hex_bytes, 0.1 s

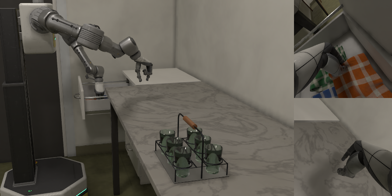R -20 396 1871, 0 100 0, 85 0 53, 17, tips 15 27 134, 16 74 136, 7 47 80, -11 43 71. L -376 680 2398, -9 96 28, -28 -29 91, 0, tips 17 -42 133, 18 -59 134, 7 -48 68, -11 -47 60. Base. Camera 1319, 0 26 96, 100 0 0

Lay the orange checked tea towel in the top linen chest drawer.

800800800800800800D4C800800800800800800800800800800800800800800800800800800FFF7F388D81A7F377381A8007F382680081A833800800800
